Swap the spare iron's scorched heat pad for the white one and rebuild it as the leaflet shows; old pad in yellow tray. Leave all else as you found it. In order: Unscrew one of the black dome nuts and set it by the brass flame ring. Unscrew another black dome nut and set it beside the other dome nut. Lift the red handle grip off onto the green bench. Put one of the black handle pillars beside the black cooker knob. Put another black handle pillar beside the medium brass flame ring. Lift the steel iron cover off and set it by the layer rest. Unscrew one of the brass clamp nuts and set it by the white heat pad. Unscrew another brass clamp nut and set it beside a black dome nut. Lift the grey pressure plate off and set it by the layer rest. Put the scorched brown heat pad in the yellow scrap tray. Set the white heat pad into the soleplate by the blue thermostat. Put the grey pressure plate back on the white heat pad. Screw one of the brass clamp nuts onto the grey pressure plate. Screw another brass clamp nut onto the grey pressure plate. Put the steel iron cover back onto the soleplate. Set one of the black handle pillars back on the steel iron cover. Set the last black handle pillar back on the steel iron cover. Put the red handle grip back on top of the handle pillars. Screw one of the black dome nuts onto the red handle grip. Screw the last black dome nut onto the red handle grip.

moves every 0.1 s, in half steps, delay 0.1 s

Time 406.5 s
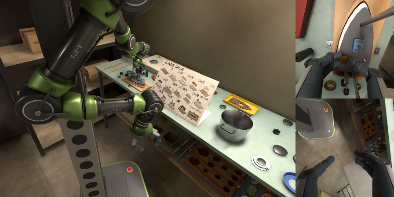C536 R509656378529595511589469534050t500466646i512532647m488532647e431577347 L486680579501600501430501429014t500517645i512485646m488485646e471590517

L498498500500572500500
L498496498500574500500
L500496498500554500500
hold
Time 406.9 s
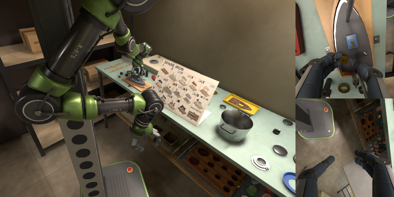C536 R509656378529595511589469534050t500466646i512532647m488532647e431577347 L486680579501600500407501462012t500516645i512486646m488487646e471592512

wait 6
L500494496
hold
hold
hold
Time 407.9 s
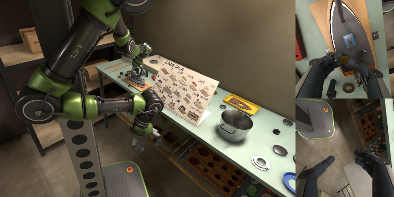C536 R509656378529595511589469534050t500466646i512532647m488532647e431577347 L486680579501600500405501469012t500516645i512486646m488487646e470593510

L500494496500502500500t500494498i500505499m500505499
L500494496500498500500t500499500i500501500m500501500
L500496496500474500500t500502500i500499500m500499500
L500496496500446500500t500503500i500497500m500497500
L500498496500426500500m500498499
L500498498500424500500t500499500i500501500m500502500
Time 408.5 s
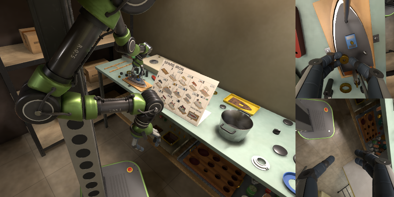C536 R509656378529595511589469534050t500466646i512532647m488532647e431576347 L487680579501600501413501451017t500518645i512485647m488484647e471591514

L500498498500446500500t500495499i500505499m500506499
Lt500491498i500508498m500508498
L498498498t500494498i500505498m500505498
L498498498500504500500t500493498i500505498m500506498
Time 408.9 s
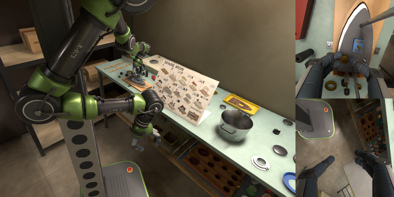C536 R509656378529595511589469534050t500466646i512532647m488532647e431577347 L487680579501600501431501428014t500517645i512486646m488485647e470590516

L498498498500528500500t500492497i500506498m500507497
L498498498500554500500i500507498m500508497
L498498500500572500500t500491497
L498498500500576500500t500494498i500505498m500506498
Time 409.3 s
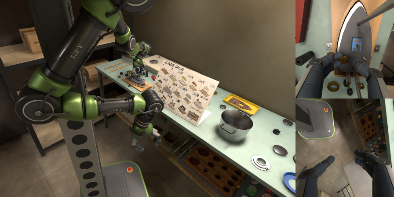C536 R509656378529595511589469534050t500466646i512532647m488532647e431577347 L487680579501600501418501443013t500516645i512487646m488486646e471591514

L498498500500554502500t500498500i500501500m500502500
L500498498502524500500t500501500i500499500m500499500
L500498498502482500500t500503500i500498500m500497500
L500498498500448500500i500498500
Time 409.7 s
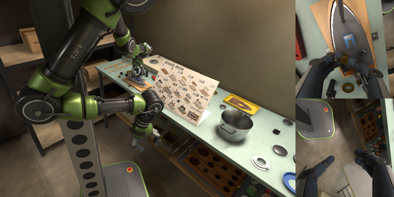C536 R509656378529595511589469534050t500466646i512532647m488532647e431577347 L487680579501600500405501468015t500517645i512486647m488485647e470593511

L500498498500426500500
L500498498500422500500t500497500m500504500
L500498496500444500500
Lm500501500
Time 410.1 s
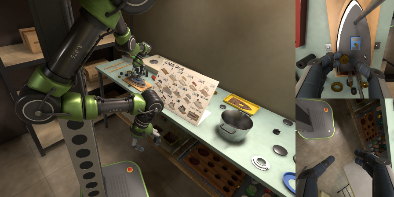C536 R509656378529595511589469534050t500466646i512532647m488532647e431577347 L487680579501600501426501433017t500518645i512484647m488484647e471590516

Lt500498499i500502499m500502499
L498498498500506500500t500495498i500506499m500505498
L498498498500530500500t500496498i500505499
L498498498500554500500i500505499m500506498
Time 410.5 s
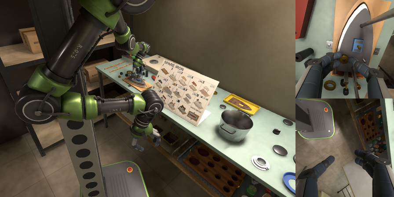C536 R509656378529595511589469534050t500466646i512532647m488532647e431577347 L487680579501600501431501428015t500517645i512485646m488484647e470590516

L498498498500572500500t500494498i500505498m500506498
L498498500500574500500t500495498i500504498m500505498
L498498498500554500500t500498500i500501500m500502500
L500498498500524500500t500501500i500499500m500499500
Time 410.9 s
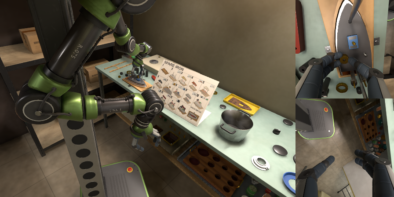C536 R509656378529595511589469534050t500466646i512532647m488532647e431577347 L487680579501600500407501462014t500517644i512486646m488485646e470593511

L500498498500482500500t500503500i500497500m500497500
L500498498500448500500i500498500
L500498498500426500500
L500498498500424502500t500498501i500504500m500505500
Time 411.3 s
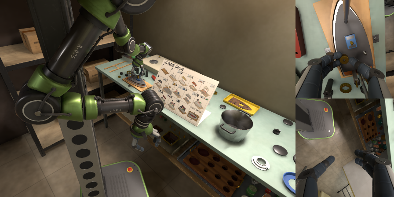C536 R509656378529595511589469534050t500466646i512532647m488532647e431577347 L487680579501600501413501452019t500519645i512484646m488482647e471591514

L500498498500446502500m500505500
L500498498500472500500t500497501m500505500
Lt500499500i500501500m500501500
L498498498500504500500t500495498i500504498m500504498
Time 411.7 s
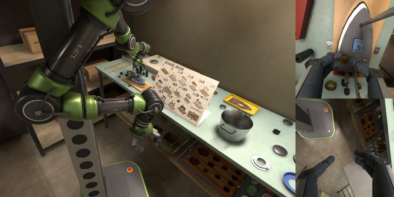C536 R509656378529595511589469534050t500466646i512532647m488532647e431577347 L487680579500600501431501428015t500518646i512486647m488485647e471590517

L498498498500528500500t500490496i500508497m500508497
L498498498500554500500t500486494i500511496m500512495
L498498498500572500500t500490496i500509497m500509497
L498498500500576500500t500494498i500505498m500506498
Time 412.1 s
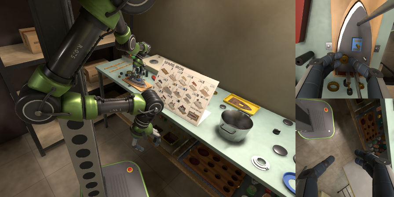C536 R509656378529595511589469534050t500466646i512532647m488532647e431577347 L487680579501600500418501442012t500516645i512487646m488486646e471591514

L498496500500556500500t500498500i500501500m500502500
L498498498502524500500t500501500i500499500m500499500
L500498498502482500500t500503500i500497500m500497500
L500498498500446500500t500503500i500497500m500497500
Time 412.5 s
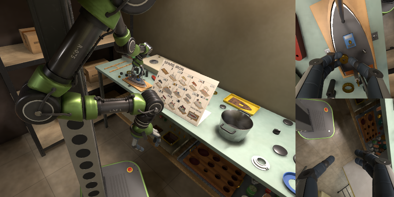C536 R509656378529595511589469534050t500466646i512532647m488532647e431577347 L487680579501600500405501468015t500517645i512486647m488485647e470593511

L500498498500426500500
L500498498500422500500t500497500i500499500m500505500
L500500496500446500500
L500498498t500496500m500501499
